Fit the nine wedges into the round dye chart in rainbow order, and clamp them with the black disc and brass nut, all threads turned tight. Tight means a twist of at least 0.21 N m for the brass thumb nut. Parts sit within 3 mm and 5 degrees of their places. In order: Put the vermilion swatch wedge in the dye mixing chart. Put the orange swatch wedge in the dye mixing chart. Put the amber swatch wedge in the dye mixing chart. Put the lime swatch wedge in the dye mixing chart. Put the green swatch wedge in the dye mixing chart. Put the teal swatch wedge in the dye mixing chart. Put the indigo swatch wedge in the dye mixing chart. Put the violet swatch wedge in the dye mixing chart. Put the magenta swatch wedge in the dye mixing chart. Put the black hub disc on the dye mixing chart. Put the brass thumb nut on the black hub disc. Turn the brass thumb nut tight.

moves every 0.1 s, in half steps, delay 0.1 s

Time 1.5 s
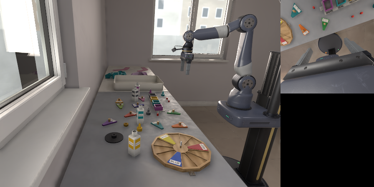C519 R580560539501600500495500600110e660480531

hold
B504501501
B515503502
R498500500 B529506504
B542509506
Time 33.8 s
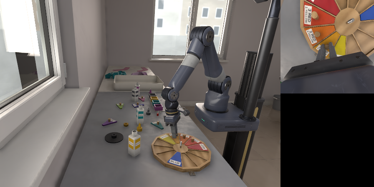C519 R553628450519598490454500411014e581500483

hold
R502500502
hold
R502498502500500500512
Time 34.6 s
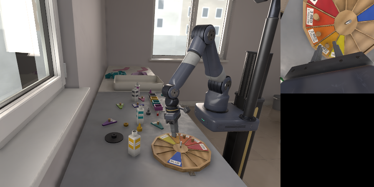C519 R553623451519598490453500411037e583498484

R478440575502530502500
R469464601502548502500
R461486613504562504500
R455496617506570504500
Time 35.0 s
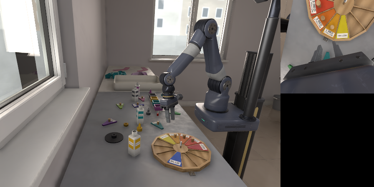C519 R547612469514598486431500428037e589490496

R451500615506572502500
R447500614506574502500
R441500612506574502500
R437500610506574502500
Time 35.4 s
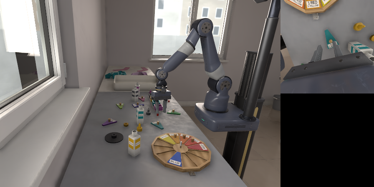C519 R536612493504599485403500475037e588489508

R431500608508574500500
R429500604508574500500
R425502602506574498500
R421502598506574498500
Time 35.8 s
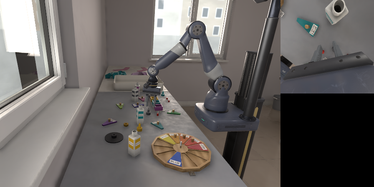C519 R521612516497599490405500530037e582492518

R417500594506574498500
R417500590506572498500
R413500586504572496500
R412500581504572496500
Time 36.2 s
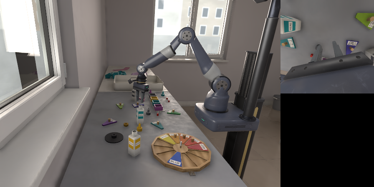C519 R503612536496600496435500576037e572500526

R408500579502574496500
R406500575502572496500
R406504567502560496500
R410510559502544498500
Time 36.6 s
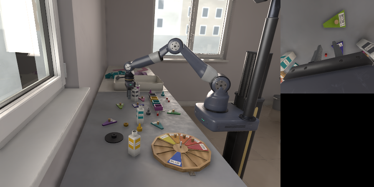C519 R482613553499600499484500599037e559516534

R433524544500528500500
R461538525500512502500
R480534509
R492524502
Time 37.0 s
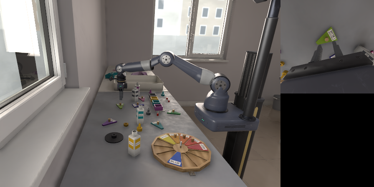C519 R470620561500600500502500600037e548537539

R500512500
R502504500500500500500
hold
hold
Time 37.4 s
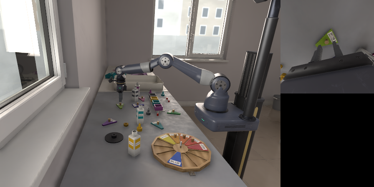C519 R469622562500600500502500600037e547540540

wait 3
R502498498
R502498496
hold
hold
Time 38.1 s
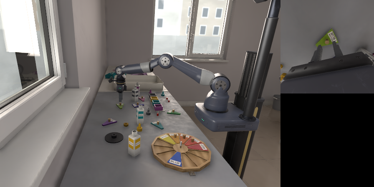C519 R469622561500600500502500600037e547540539

hold
R502516500
R502532500
R502538498
R502534498
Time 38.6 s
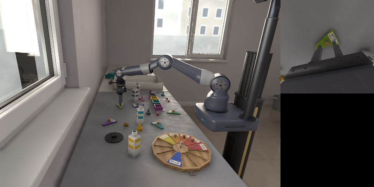C519 R469627561500600500502500600037e547541540

R500524500
R500516500
hold
hold
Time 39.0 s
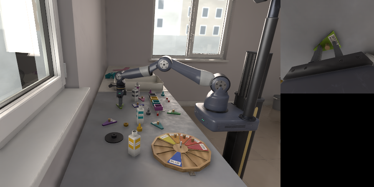C519 R469632561500600500502500600037e546545540

R502500500500500500463
hold
hold
hold
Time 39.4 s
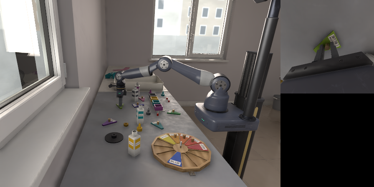C519 R469632561500600500502500600018e546545540

hold
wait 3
R502476500
R502452496
R499426476500498500500
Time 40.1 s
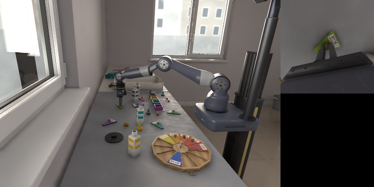C519 R469631561500600500502500600014e546544540

R497418450500494500500
R496428422502488500500
R497446398502484500500
R499468388502480500500
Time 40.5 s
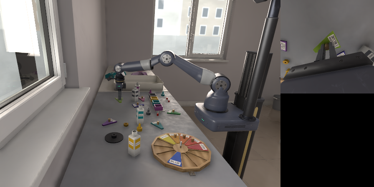C519 R468614550500600500497500600014e548534533

R503480382500478500500
R512490380500476500500
R517496380500476502500
R523498385502476502500
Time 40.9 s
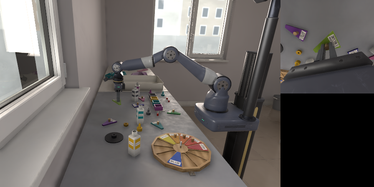C519 R469610525500600502480498598014e550526520

R529498385502476500500
R537498385500476500500
R543498389500476502500
R551498395500478502500
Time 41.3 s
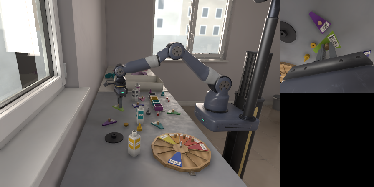C519 R475610499499600503463497593014e554520507

R559498396500478500500
R565498402500476500500
R573498404500476500500
R579498412500476502500
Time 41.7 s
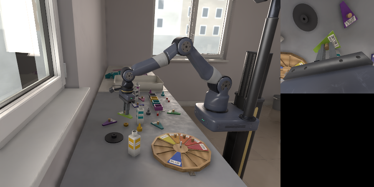C519 R487610476497600503446496584014e562513496

R585498414500476502500
R588498421502478500500
R592498425502478500500
R596500429500476500500
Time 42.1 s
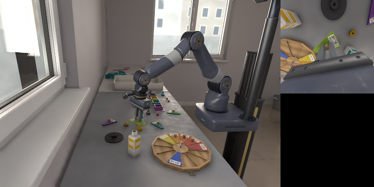C519 R506610457495600504432494573014e572505487

R600504433500478500500
R596520443500484500500
R587534453498488500500
R557548472498492500500
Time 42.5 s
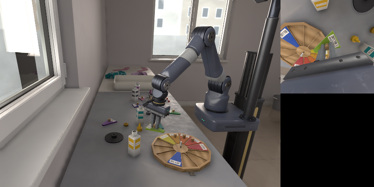C519 R527612442494600504422493562014e583500480

R528554487
R510542498
R502524502
R500512502
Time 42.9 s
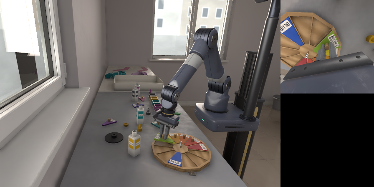C519 R535623437494600503420493559014e583503475

R500506502
hold
hold
hold
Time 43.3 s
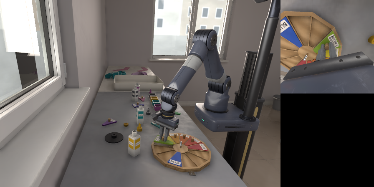C519 R535625437494600503420493559014e582504474

hold
hold
R502498504
hold
R500498504
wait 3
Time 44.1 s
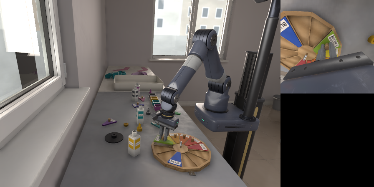C519 R535625438494600503420493559014e582504474

R502504504
R500508504500502500500
R500510504
R500508502
R502508502
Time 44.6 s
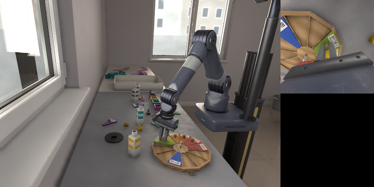C519 R535626438494600503420493560014e581505474

R504506502
R506504500498500498500
R504504500496500494500
R500506502496500490500
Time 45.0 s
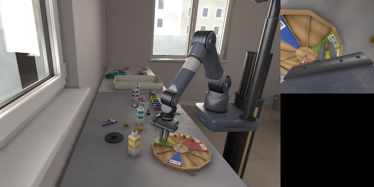C519 R535628438495600502420494560014e581506473

R500506502496500492500
hold
hold
R502502502500500500511
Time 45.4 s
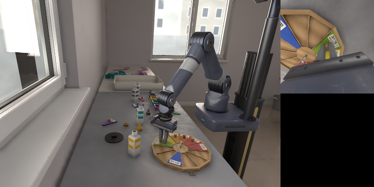C519 R535629438500600500420500560014e579507474

hold
hold
hold
R502498500500500500512
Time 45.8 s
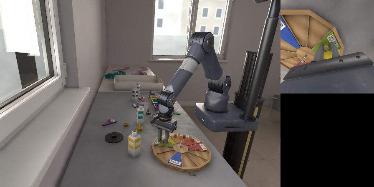C519 R535629438500600500420500560025e579507474

R502476502
R506452510
R517446545500504500500
R528452583500508500500
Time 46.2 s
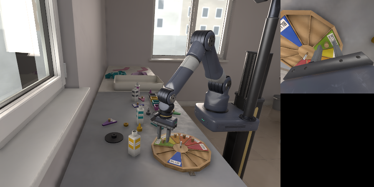C519 R536624439500600500420500560037e581504476

R535470607500512500500
R539488619500518500500
R540498623500520500500
R542500625500518500500
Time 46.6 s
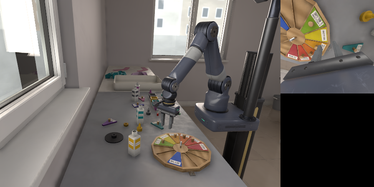C519 R542617460500600500426500567037e588493489

R542500625500518500500
R540500623502520500500
R540498627502520500500
R540498627502520500500
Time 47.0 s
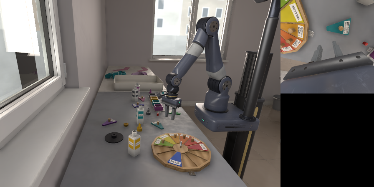C519 R551617487500600499437500577037e594487503

R540500625502520500500
R540500623502518500500
R540500623502516500500
R539502617502514500500
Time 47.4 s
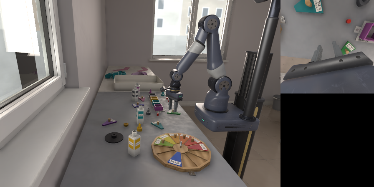C519 R560617514500600499449501586037e600484515

R531508597502510500500
R520516571
R511520540502502498500
R502518514
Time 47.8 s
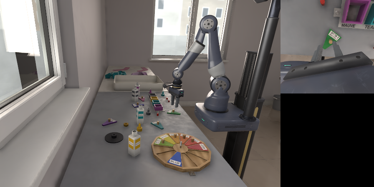C519 R567619535499600499455501590037e601484525

R498510502502500500500
R498504500
R500502500
hold
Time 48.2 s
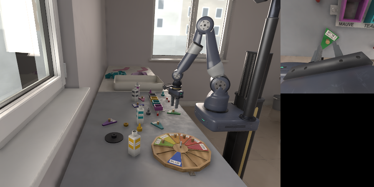C519 R568622537500600500456500590037e598485527

hold
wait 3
R500500498
hold
hold
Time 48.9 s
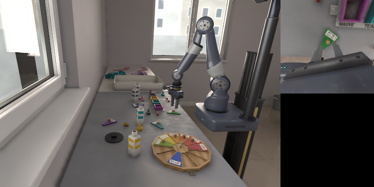C519 R568622536500600500456500590037e598485527

hold
R500518502
R500534504
R500538504
R500536502
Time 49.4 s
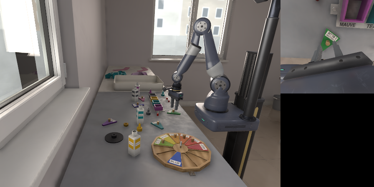C519 R567626537500600500456500590037e593487528

R500526500
R500516500
R500506500
hold
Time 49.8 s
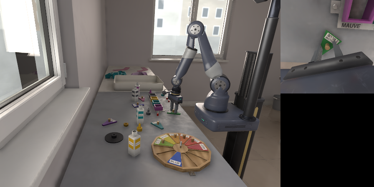C519 R567632537500600500456500590037e586491531

R500502500500500500463
hold
hold
hold
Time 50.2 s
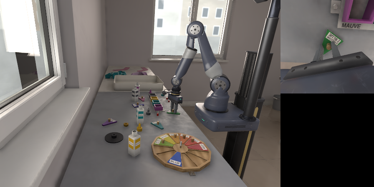C519 R567632537500600500456500590024e586491531

hold
hold
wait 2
R500480500
R498456494
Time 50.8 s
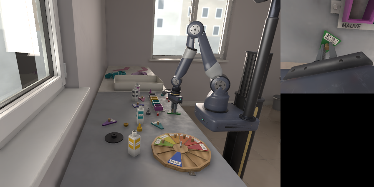C519 R567632537500600500456500590014e586491531

R493436470500498500500
R484432442500494500500
R474444415500488502500
R467464397500484502500
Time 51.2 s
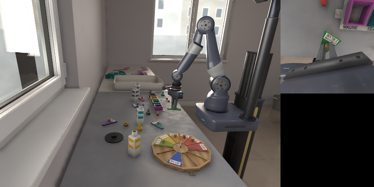C519 R565620530500600500454500589014e599484523

R463482387500482502500
R465494385498482502500
R465500383498482502500
R463502383498482502500
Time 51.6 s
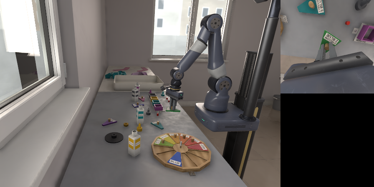C519 R558614507498600502443498582014e602483512

R463500383498480502500
R463500383498480502500
R463502387498482502500
R465502387498482502500
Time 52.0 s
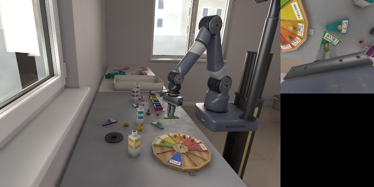C519 R550614481497600501432497573014e596486500

R465500385498480502500
R463500387498480502500
R463500385498482502500
R465502387498482504500
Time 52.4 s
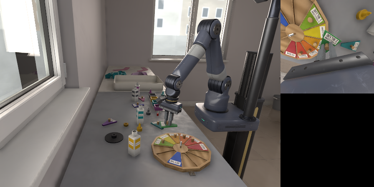C519 R542615456495600500422496563014e590492488

R465506389498484504500
R467512399500488502500
R478528427
R487540458498498500500
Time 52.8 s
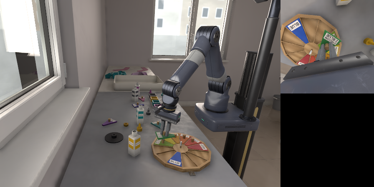C519 R535616432494600500416495553014e585501475

R494534484
R500522498
R502512504
R502506504
